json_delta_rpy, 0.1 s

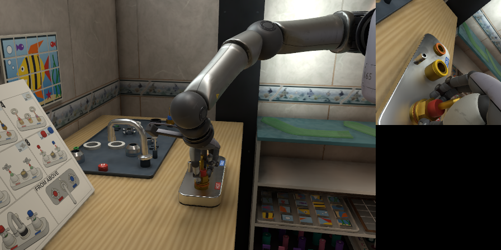R 501 -10 56, 0 0 -100, -56 -83 -1, 29, tips 13 20 104, 20 62 105, 5 61 105, -8 35 48. Base. Camera 622 706 396, -12 -95 -29, -99 12 1

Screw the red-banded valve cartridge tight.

{"arm": {"position": {"x": -0.8, "y": 0.3, "z": 0.0}, "rotation": {"roll": 0.1, "pitch": 0.0, "yaw": 12.1}, "grip": 0.52, "ring": {"ring_x": 0.0, "ring_y": -0.5, "ring_z": 1.8}}}
